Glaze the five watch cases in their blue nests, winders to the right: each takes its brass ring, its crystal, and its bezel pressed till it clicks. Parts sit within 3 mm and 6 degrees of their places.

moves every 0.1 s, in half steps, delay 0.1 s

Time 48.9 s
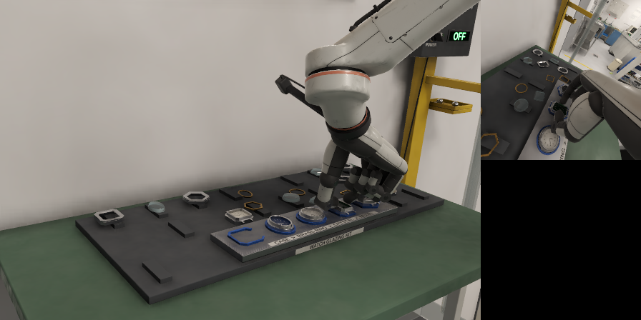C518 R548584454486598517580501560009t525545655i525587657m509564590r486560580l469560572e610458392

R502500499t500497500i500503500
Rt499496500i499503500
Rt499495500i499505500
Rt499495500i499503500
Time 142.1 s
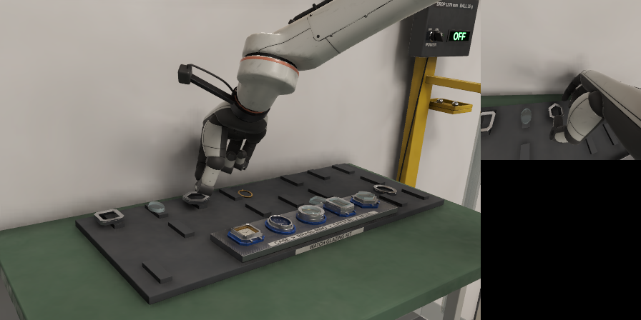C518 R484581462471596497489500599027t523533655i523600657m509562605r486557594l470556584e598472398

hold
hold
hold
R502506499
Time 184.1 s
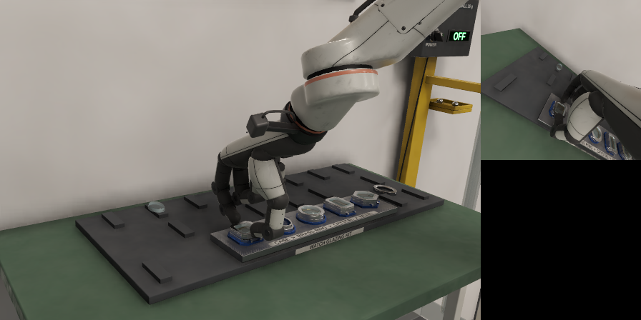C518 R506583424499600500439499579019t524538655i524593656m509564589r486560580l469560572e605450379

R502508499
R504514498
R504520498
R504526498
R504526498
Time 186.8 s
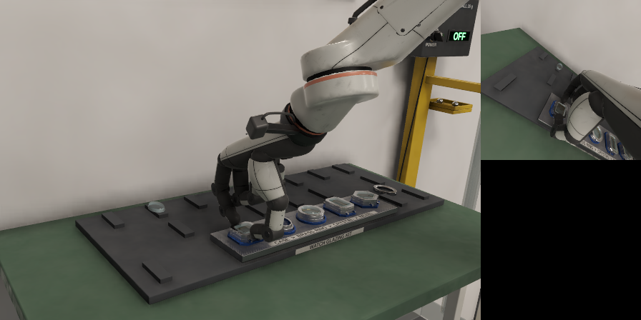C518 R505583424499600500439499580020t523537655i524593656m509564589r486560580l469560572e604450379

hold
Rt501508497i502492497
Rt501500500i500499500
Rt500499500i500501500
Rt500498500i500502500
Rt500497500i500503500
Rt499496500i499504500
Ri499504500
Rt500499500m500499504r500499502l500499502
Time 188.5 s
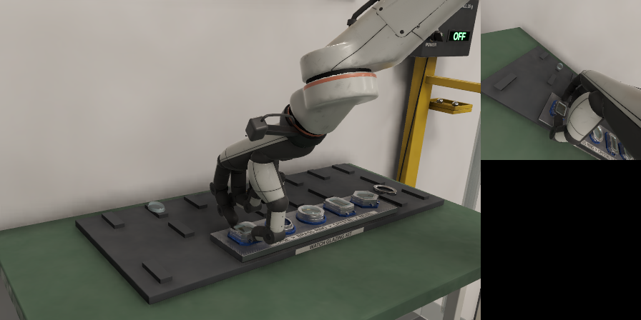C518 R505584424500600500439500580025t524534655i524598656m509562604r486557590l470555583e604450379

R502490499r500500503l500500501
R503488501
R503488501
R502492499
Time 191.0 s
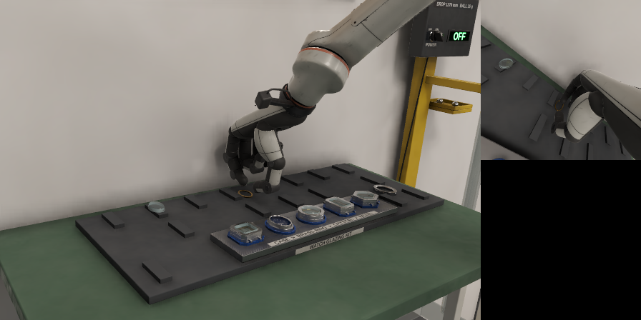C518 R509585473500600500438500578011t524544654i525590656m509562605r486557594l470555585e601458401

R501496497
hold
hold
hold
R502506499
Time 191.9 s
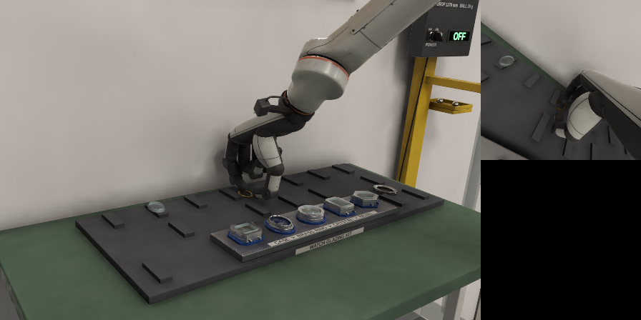C518 R509588473500600500438500578011t524544654i525590656m509562605r486557594l469555584e600460402

R502504499
R508500498
R514500497
R520500496i499501501
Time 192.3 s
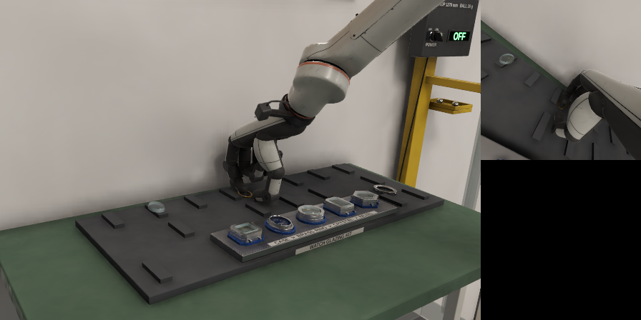C518 R509589473500600500438500578011t524544654i525589656m509562605r486557594l469555584e599460402

R523498497
R525498496
R527500495
R527500495
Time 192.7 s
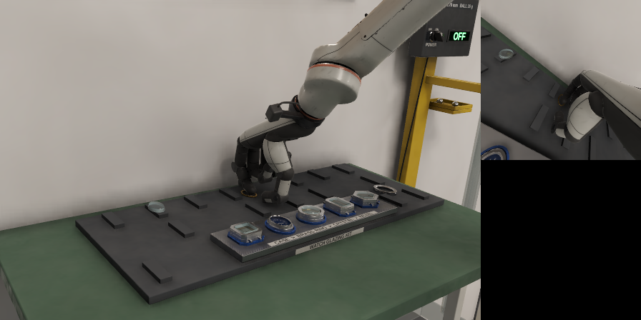C518 R514589472500600500438500578011t524544654i525590657m509562606r486557594l469555584e602458402

R525500496i500499500
R520500496
R516500496
hold
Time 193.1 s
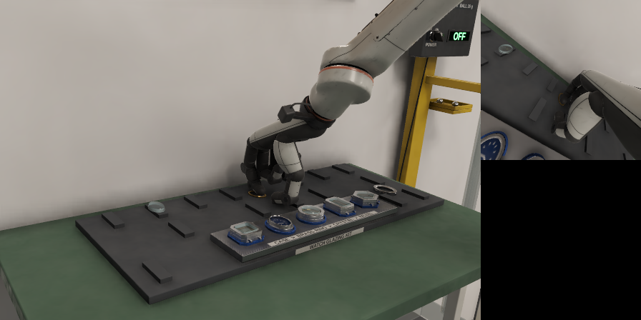C518 R518589472500600500438500578011t524543654i525590656m509562606r486557594l469555584e604456401

R506498499
R502496499
R502492499
R498484501
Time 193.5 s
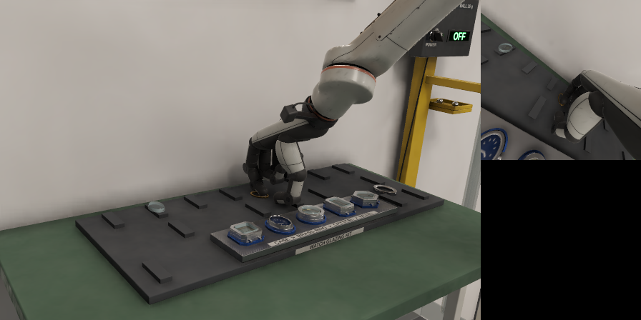C518 R519589472500600500438500578011t524543654i525589657m509562606r486557594l469555584e605456401

R498476501
R499476498
R501482497
hold
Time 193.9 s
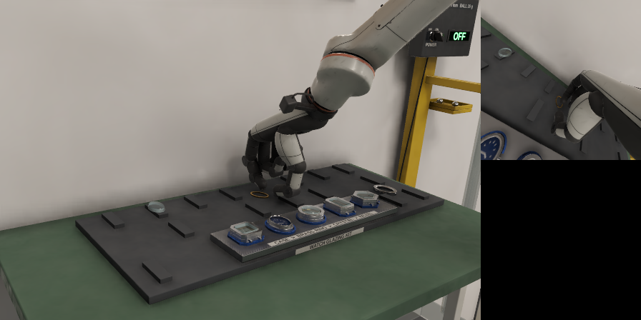C518 R518585472500600500438500578011t524543654i525589657m509562606r486557594l469555584e606455400

hold
R502498499
hold
R504496498t500498500i500502500
R504492498
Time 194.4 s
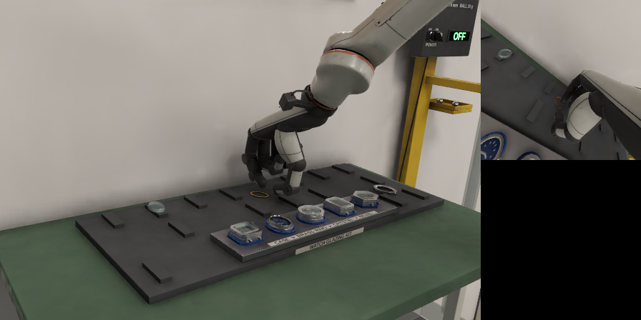C518 R518585472500600500438500578011t524543654i525589657m509562606r486557594l469555584e606455399

R502490499
R500492500500508500500
R499496503500520500500
R497498504500538500500
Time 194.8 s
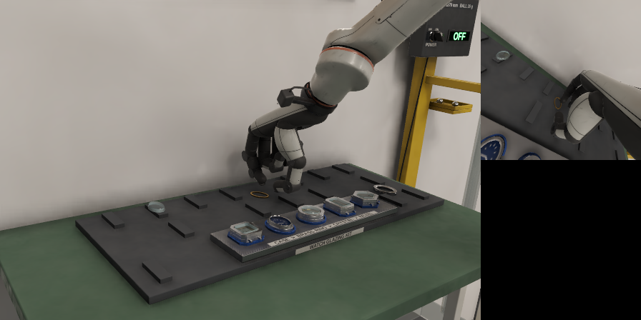C518 R518583472500600500441500581014t524542654i525591657m509562606r486557594l469555584e606454399

R494498506500552500500
R491496509502564499500
R491496509502576499500
R490498510502584499500
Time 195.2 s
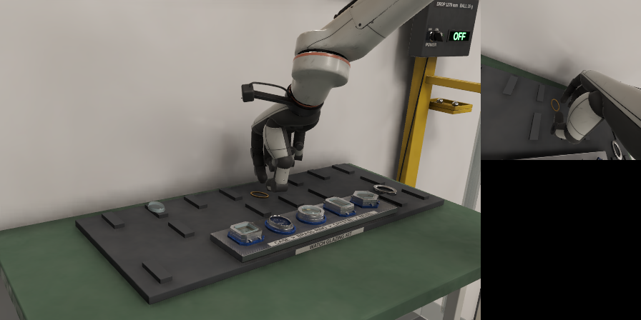C518 R516583474499600499479500598014t524542654i525591657m509562606r486557594l469555584e601457398

R490498510501582497500
R490500507501570497500
R493502504501554497500
R496504502501534497500
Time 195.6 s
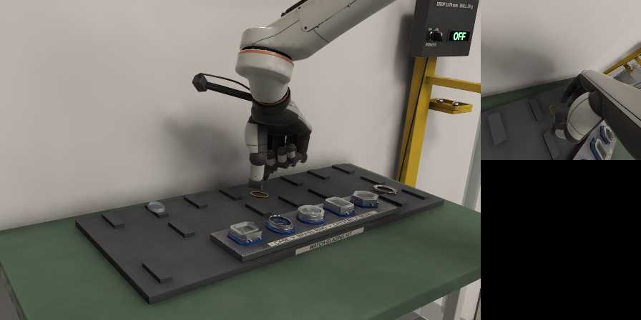C518 R514583476499600500535500594014t524542654i525591657m509562606r486557594l469555584e589467399

R500504500499514498500
R502502499500504500500
hold
hold
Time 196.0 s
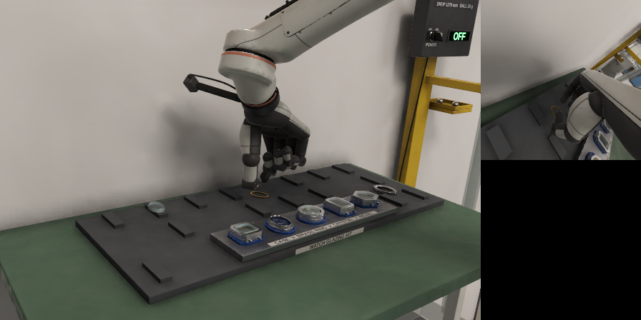C518 R514584476499600500545500589014t524542654i525591657m509562606r486557594l469555584e585471401

R502500499
R501508497
R501516497
R501518497
R502516499
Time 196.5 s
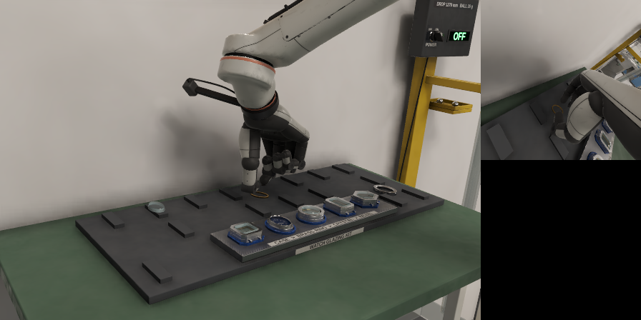C518 R513586476499600500545500589014t524542654i525591657m509562606r486557594l469555584e584473401

R504512498
R504508498
hold
hold
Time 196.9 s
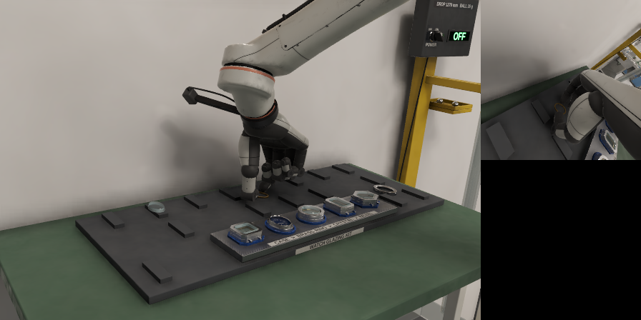C518 R513589476499600500545500589014t524542654i525591656m509562606r486557594l469555584e584474401

Rt500506500i500495500
hold
hold
Rt500502500i501495500
Rt500498500i500499500
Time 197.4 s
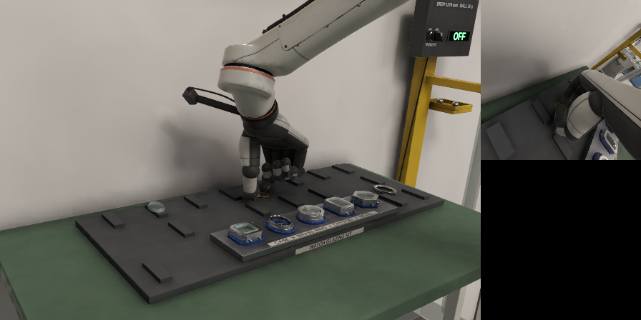C518 R514590476499600501545500589007t524547654i525588656m509562605r486557594l469555584e584474401

Rt500500499i500497499m500500498r500500498l501501499
Rt501503498i501496498m500499495r500500496l501501496
Rt501506498i501494498r500500496
Rm500500495r500500496l501501496
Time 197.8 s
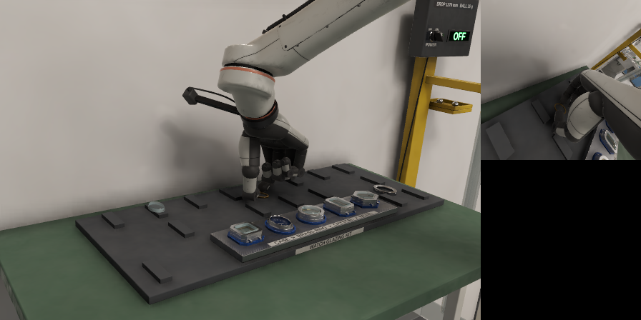C518 R514590476499600500545500589007t524546654i525587656m509562603r486557592l470556583e584474401

Rm500500495r500500496l501501497
Rr500500496l501501497
Rm500500496r500501496l500501497
Rm500500496r500501496l500501497
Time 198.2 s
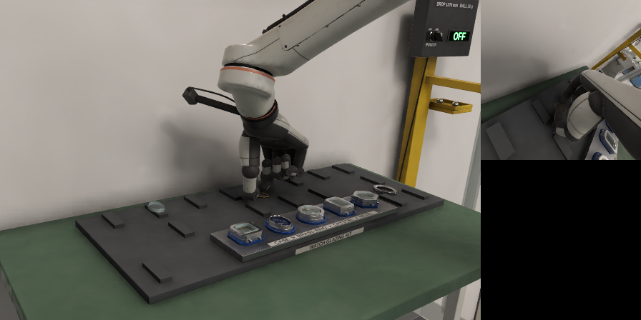C518 R513590476499600500545500589007t525546654i525587656m509561597r486557587l470557578e584474401

R504490498
R503476496m500500496r499501496l500501497
R505462479500508500500
R509454450500518500500m500501497r499501497l500501497
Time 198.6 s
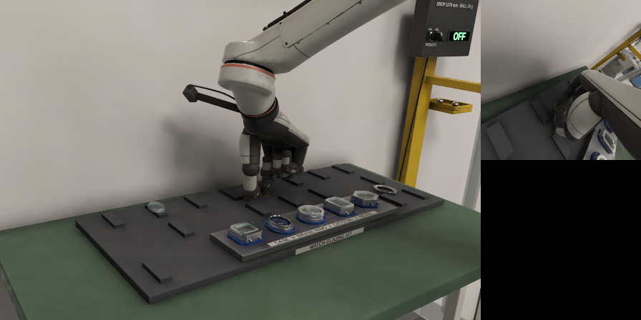C518 R514588476499600500545500589007t525546655i525586657m509561593r486558583l470558575e584473401

R515462413500528500500
R518480381499536498500m500502499r500502499
R521494364499542498500
R521498364499544498500
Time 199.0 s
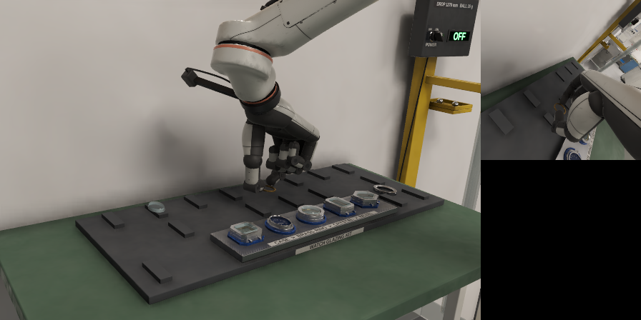C518 R516581459499600501561500579007t525546655i525586657m509563590r486559580l469559572e585468393

R519500388499536498500i501494497m500501499r499502499
R514500420496526497500
R510498454496516497500
hold
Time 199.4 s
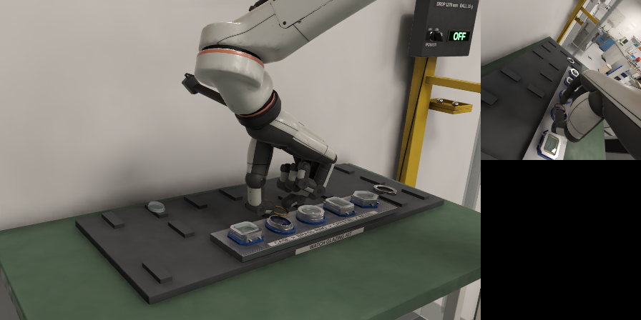C518 R520581435499600502580500560008t525546655i525586656m509564589r485561580l469559572e584466385

hold
hold
hold
R502504499498500501500
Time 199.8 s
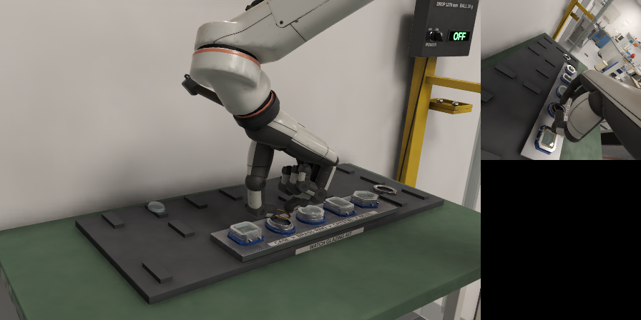C518 R520581433500600501581500558008t525546655i525586656m509564589r485561579l469559572e584466385

R502508499
R502508499
R502504499
R502502499
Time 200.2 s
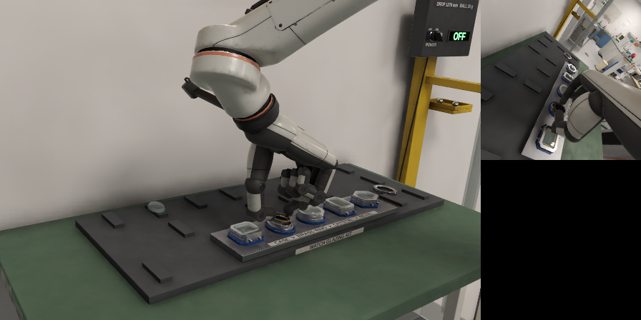C518 R520582433499600500581500558008t525546655i525586656m509564589r485561579l469559572e583467385

hold
hold
hold
R504498500
hold
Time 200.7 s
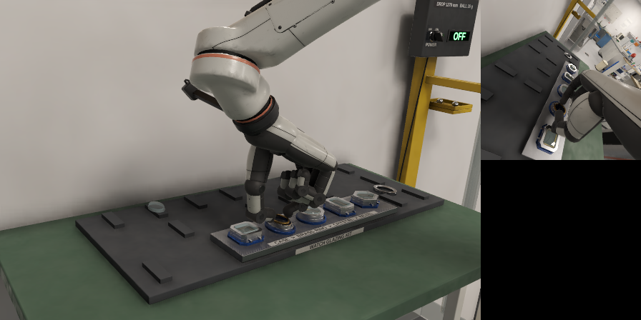C518 R520583433499600500581500558008t525546655i525586656m509564589r485561579l469559572e583467385

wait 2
Rt500503499i501497499
Rt500501500i500499500l500500501
Rt500499500i500501500l500500501
Rt500498500i499502500l501500500
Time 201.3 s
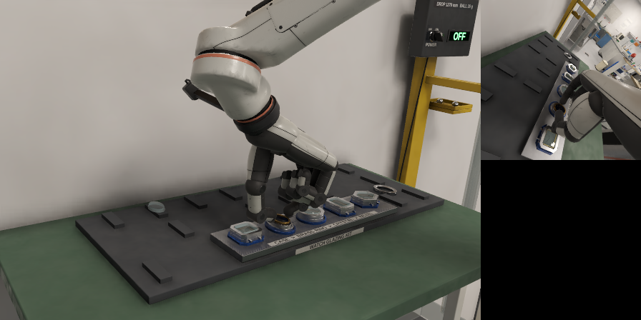C518 R520583433499600500581500558008t525546655i525586657m509564589r485561579l469559572e583467385

Rt500497500i499503500l501500500
Rt500497500i500504500m500498506r501497504l501498503
Ri500503500m500497510r500498504l500499505
Rm500498512r500497509l501497508
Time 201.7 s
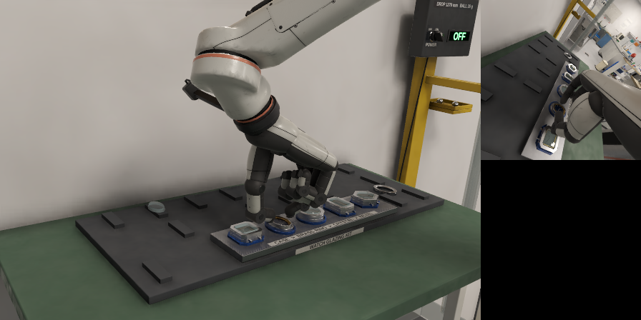C518 R520583433499600500581500558012t525543655i525589657m509564590r485560580l469559573e583467385

Rm500500509r500500506l501498506
Rm500501506r500499504l500500504
Rm500500504r500500503l501500502
Rr500500503l501500502
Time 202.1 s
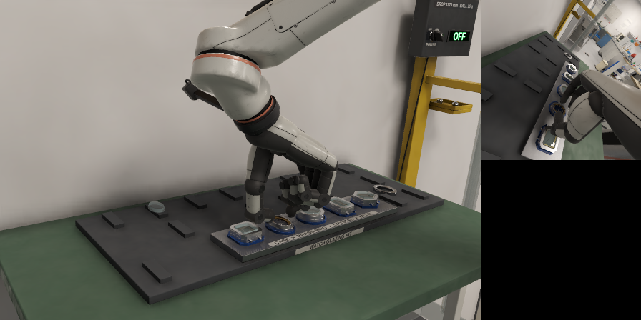C518 R520583433499600500581500558013t525542655i525591657m509562603r486558589l469556581e583467385

Rr500500503l501499503
Rr500500503
hold
R504496498t500501499i500499499r500499502
R504492498t500504499i500496499m500500498r500500499l501500499
